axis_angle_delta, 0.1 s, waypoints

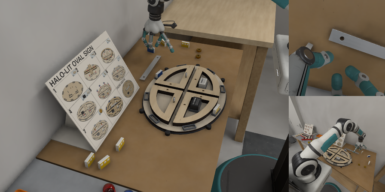R 706 -224 77, 6 -1 -100, 64 77 2, 27, tips 0 -22 147, 112 -36 129, 13 18 147, -13 17 147, -112 -36 129. Base. Camera 380 1117 786, 22 -77 -60, -96 -27 -1

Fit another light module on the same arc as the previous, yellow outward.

position: 2.2 -5.5 -0.8; rotation: -0.08 -0.04 1.00 17.7; gripper: 2.7; thumb: 0.0 0.0 0.0; index: 0.0 0.0 0.0; middle: 0.0 0.0 0.0; ring: 0.0 0.0 0.0; little: 0.0 0.0 0.0
base: 0.0 0.0 0.0
